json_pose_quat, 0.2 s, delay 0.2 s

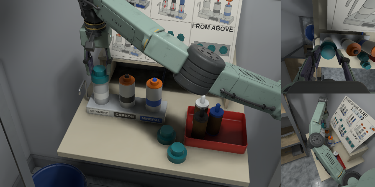R 833 59 174, 0 0 -100, -97 -24 0, 47. Base. Camera 398 799 791, 28 -71 -65, -93 -38 1
{"arm": {"position": [0.833, 0.059, 0.174], "rotation": [0.001, 0.786, -0.618, 0.000], "gripper": 0.047}, "base": [0.000, 0.000, 0.000]}

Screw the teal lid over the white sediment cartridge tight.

{"arm": {"position": [0.833, 0.059, 0.173], "rotation": [0.001, 0.859, -0.512, 0.000], "gripper": 0.000}}
